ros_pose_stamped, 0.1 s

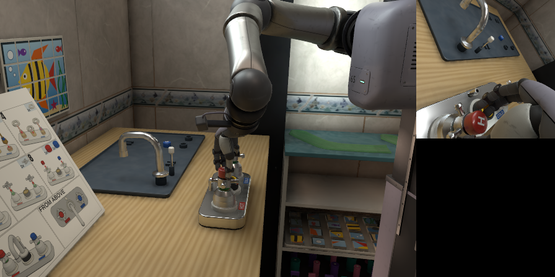R 420 66 110, 0 1 -100, 11 -99 -1, 36, tips 13 15 105, 20 64 105, 6 63 105, -9 34 52. Base. Camera 544 784 396, -12 -95 -29, -99 12 1
pose: {position: {x: 0.4204, y: 0.0665, z: 0.1100}, orientation: {x: -0.998, y: -0.056, z: -0.002, w: 0.004}}
gripper: {position: 0.0357}
thumb: {thumb_x: 0.0126, thumb_y: 0.0153, thumb_z: 0.1047}
index: {index_x: 0.0204, index_y: 0.0637, index_z: 0.1053}
middle: {middle_x: 0.0056, middle_y: 0.0634, middle_z: 0.1053}
ring: {ring_x: -0.0087, ring_y: 0.0337, ring_z: 0.0522}
base: {forward: 0.0000, left: 0.0000, turn_left: 0.000}

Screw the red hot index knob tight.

pose: {position: {x: 0.4168, y: 0.0664, z: 0.1105}, orientation: {x: -0.922, y: -0.386, z: 0.001, w: 0.001}}
gripper: {position: 0.0368}
thumb: {thumb_x: 0.0127, thumb_y: 0.0144, thumb_z: 0.1047}
index: {index_x: 0.0203, index_y: 0.0641, index_z: 0.1053}
middle: {middle_x: 0.0055, middle_y: 0.0639, middle_z: 0.1054}
ring: {ring_x: -0.0087, ring_y: 0.0337, ring_z: 0.0552}
base: {forward: 0.0002, left: 0.0000, turn_left: 0.000}
